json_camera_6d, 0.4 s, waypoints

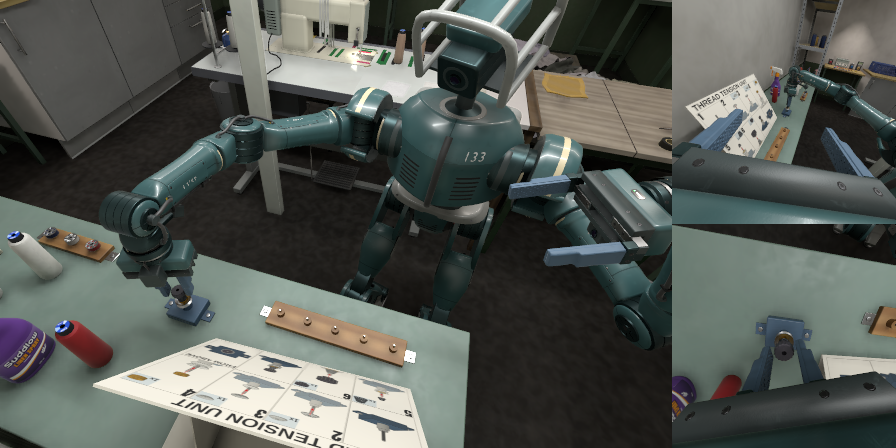R -306 125 659, -2 67 74, 100 -4 6, 33. L 252 -5 429, -98 12 14, 2 -69 73, 110. Base. Camera 1509, 2 -67 -74
{"right": {"position": [-0.306, 0.125, 0.659], "rotation": [-0.066, -0.743, 0.666, 0.998, -0.038, 0.056], "gripper": 0.033}, "left": {"position": [0.252, -0.005, 0.429], "rotation": [-0.182, -0.716, -0.674, 0.021, -0.688, 0.726], "gripper": 0.110}, "base": [0.000, 0.000, 0.000]}

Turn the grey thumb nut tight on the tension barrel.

{"right": {"position": [-0.306, 0.125, 0.659], "rotation": [-0.817, -0.437, 0.376, 0.576, -0.603, 0.551], "gripper": 0.033}, "left": {"position": [0.252, -0.005, 0.429], "rotation": [-0.182, -0.716, -0.674, 0.021, -0.688, 0.726], "gripper": 0.110}, "base": [0.000, 0.000, 0.000]}
